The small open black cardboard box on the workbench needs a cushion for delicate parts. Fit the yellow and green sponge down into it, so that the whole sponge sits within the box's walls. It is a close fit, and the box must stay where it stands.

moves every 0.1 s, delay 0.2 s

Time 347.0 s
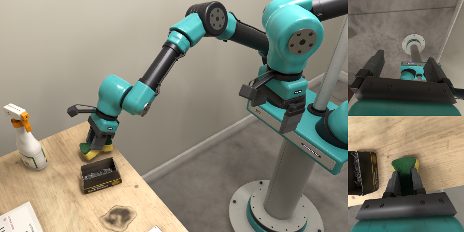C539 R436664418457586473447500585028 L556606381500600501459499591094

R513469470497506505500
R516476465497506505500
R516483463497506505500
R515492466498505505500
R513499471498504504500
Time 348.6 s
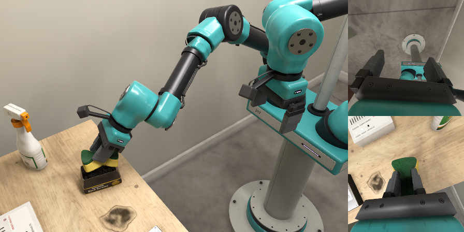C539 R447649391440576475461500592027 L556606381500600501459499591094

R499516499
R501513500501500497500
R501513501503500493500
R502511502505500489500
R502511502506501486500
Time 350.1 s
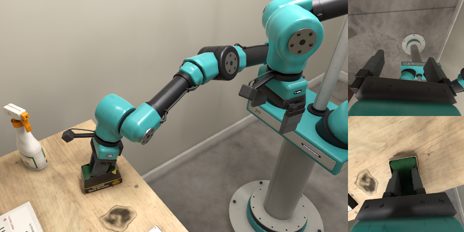C539 R445663390464592484462501592027 L556606381500600501459499591094

R501498500500500501500
R501496500499500502500
R500492500499500503500
R500490500498500504500
R500490500498500504500
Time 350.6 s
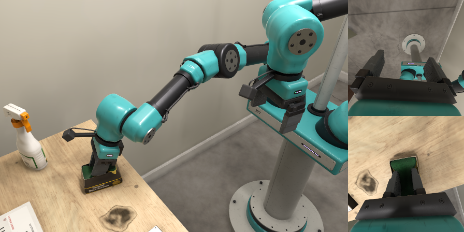C539 R445662390462591484462500592027 L556606381500600501459499591094

R500492500499500503540
R500494500500500502540
R501497500500500501540
hold
hold
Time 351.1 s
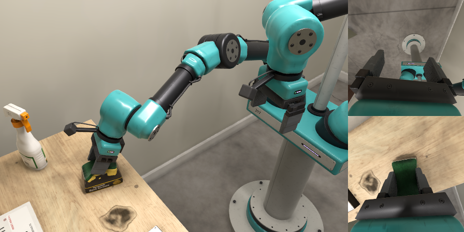C539 R445658390457588482462500592049 L556606381500600501459499591094

hold
R500499500
R500496500
R499492500
R498486499499500501500
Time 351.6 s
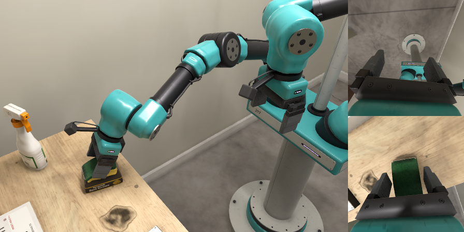C539 R445658390457588482462500592076 L556606381500600501459499591094

R497482499499500502500
R493483497498500504500
R489488495498500506500
R490494496498500506500
R493497497498500504500
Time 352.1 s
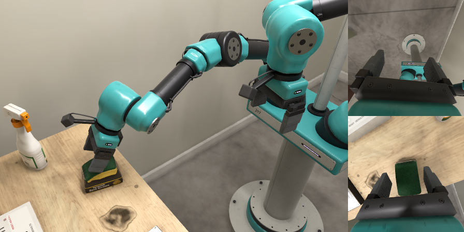C539 R443651390454587481462500592076 L556606381500600501459499591094

R496498499
hold
hold
R500500499500500500460
R500500499500500500460
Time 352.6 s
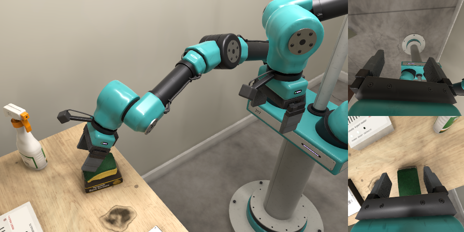C539 R440649388449583479462500592076 L556606381500600501459499591094

R500501500500500500460
R500500501500500500466
hold
hold
hold
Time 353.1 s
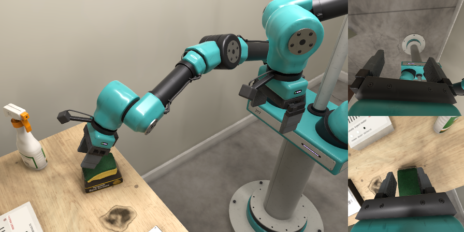C539 R440649388449583479462500592046 L556606381500600501459499591094

hold
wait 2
R500503500
R501507500
R501511500
R501513501
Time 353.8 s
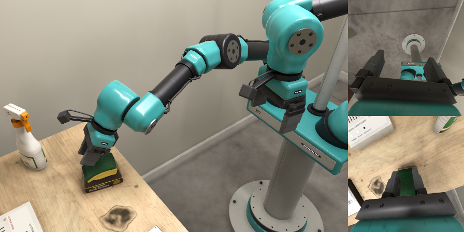C539 R440649388449583479462500592030 L556606381500600501459499591094

R500514501
R500513500
R500513500
R500513500
R500512500
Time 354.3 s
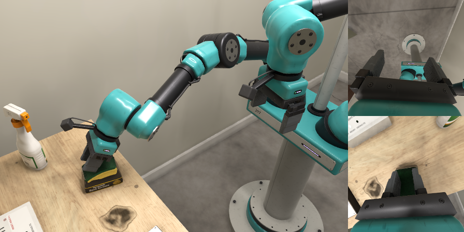C539 R440656388449583479462500592030 L556606381500600501459499591094

R500509500
R501500501
R503492501
R507485503
R511483504
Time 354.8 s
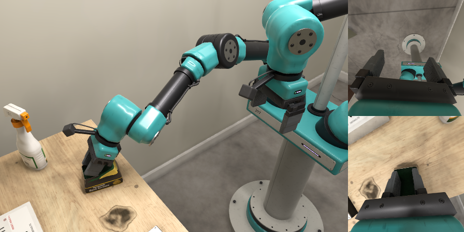C539 R440659389449583479462500592030 L556606381500600501459499591094

R514488506
R515497506
R511504505
R507510502
R503513501
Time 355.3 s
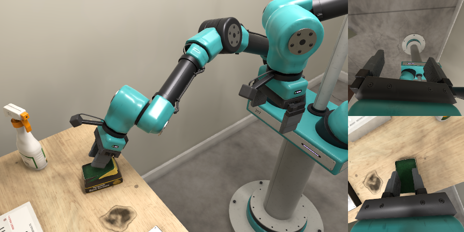C539 R446654391448583479462500592030 L556606381500600501459499591094

R501513500
R499513500
R499511500
R499508500
R499506500
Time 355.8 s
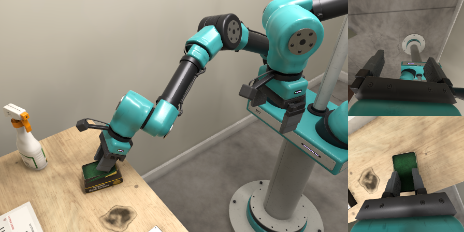C539 R448659392449583479462500592030 L556606381500600501459499591094

hold
hold
hold
hold
hold
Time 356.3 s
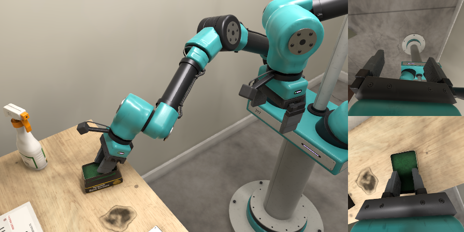C539 R448661392449583479462500592030 L556606381500600501459499591094

R499497500
R499490500500500501540
R500480501500500501540
R501472502500500500540
R504465503500500500540
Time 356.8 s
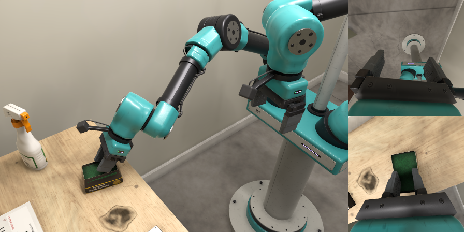C539 R448659392448583479462500592030 L556606381500600501459499591094

R506463504500500500540
R508462506500500500540
R507465508500500500540
R507473506500500500540
R505482504500500500540
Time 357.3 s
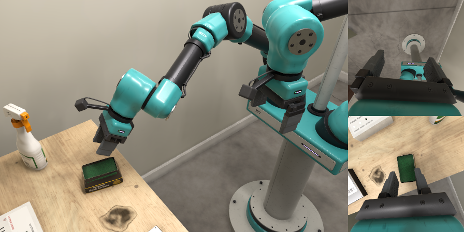C539 R451641394448583478462500592045 L556606381500600501459499591094

R502491502
hold
hold
hold
hold
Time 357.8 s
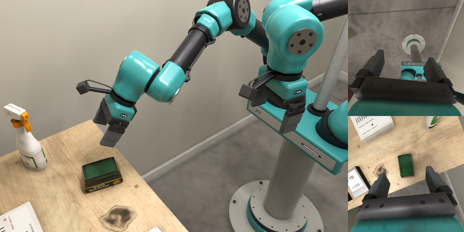C539 R453632396448583478461500592090 L556606381500600501459499591094

hold
hold
hold
hold
hold
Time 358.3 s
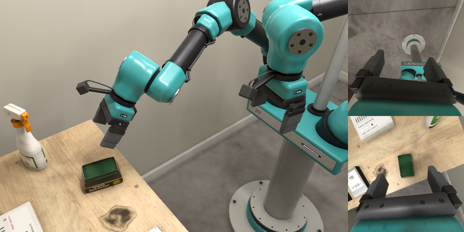C539 R453632396448583478462500592094 L556606381500600501459499591094

hold
hold
hold
hold
hold
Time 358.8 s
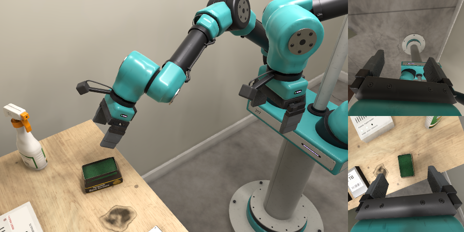C539 R453632396448583478462500592094 L556606381500600501459499591094

done
